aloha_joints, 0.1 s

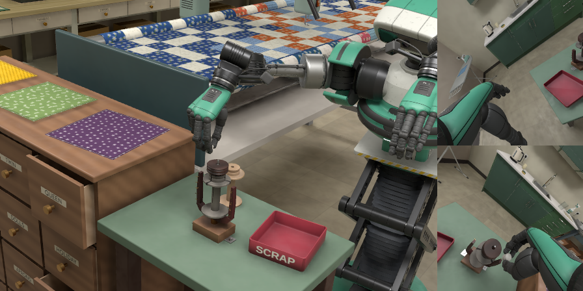R joints 102 51 -66 82 66 -81 30, 658 -300 220, 0 -1 -100, 100 -6 0, 10, tips 15 31 124, 24 56 125, 6 56 125, -10 43 58, -22 41 53. L joints 123 41 -76 105 79 -96 62, 525 103 308, 0 0 -100, -100 0 0, 96, tips 15 12 123, 21 -106 124, 4 -106 125, -13 -107 122, -28 -104 102. Torso joints 171. Base. Camera 1645 346 780, -76 -48 -43, -55 83 6
[2.145, 0.717, -1.322, 1.832, 1.373, -1.677, 1.077, 1.00, 0.015, 0.012, 0.123, 0.021, -0.106, 0.124, 0.004, -0.106, 0.125, -0.013, -0.107, 0.122, -0.028, -0.104, 0.102, 1.772, 0.898, -1.151, 1.435, 1.156, -1.421, 0.531, 0.10, 0.015, 0.031, 0.124, 0.024, 0.056, 0.125, 0.006, 0.056, 0.125, -0.010, 0.043, 0.058, -0.022, 0.041, 0.053, 0.171, 0.000, 0.000, 0.000]

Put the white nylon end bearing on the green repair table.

[2.144, 0.718, -1.323, 1.833, 1.373, -1.677, 1.077, 1.00, 0.015, 0.012, 0.123, 0.021, -0.106, 0.124, 0.004, -0.106, 0.125, -0.013, -0.107, 0.122, -0.028, -0.104, 0.102, 1.697, 1.035, -1.151, 1.507, 1.188, -1.340, 0.489, 0.00, 0.015, 0.037, 0.122, 0.024, 0.053, 0.124, 0.006, 0.054, 0.124, -0.010, 0.043, 0.058, -0.022, 0.041, 0.053, 0.172, 0.000, 0.000, 0.000]
